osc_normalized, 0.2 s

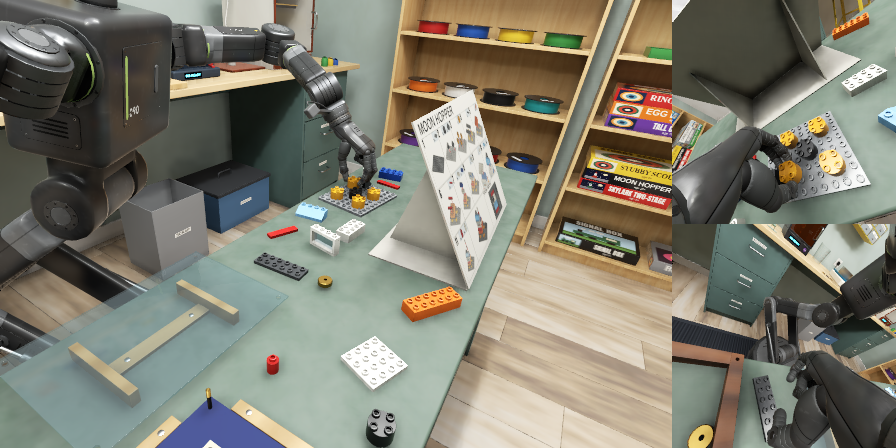R 148 -554 813, 0 0 -100, -54 84 0, 24, tips 16 20 106, 16 75 108, 6 43 74, -10 40 66, -21 39 60. L 540 158 798, 0 0 -100, -92 39 0, 24, tips 15 -28 124, 24 -68 125, 6 -66 125, -10 -43 56, -22 -41 51. Base. Camera 492 -760 1173, 1 87 -49, 100 3 8

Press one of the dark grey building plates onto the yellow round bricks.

[0.012, -0.004, -0.078, -0.002, 0.002, -0.014, 0.50, 0.000, 0.000, 0.000, 0.000, 0.000, 0.000, 0.000, 0.000, 0.000, 0.000, 0.000, 0.000, 0.000, 0.000, 0.000, -0.002, -0.002, -0.024, -0.001, 0.001, -0.027, 0.81, 0.000, 0.000, 0.000, 0.000, 0.000, 0.000, 0.000, 0.000, 0.000, 0.000, 0.000, 0.000, 0.000, 0.000, 0.000, 0.000, 0.000, 0.000]
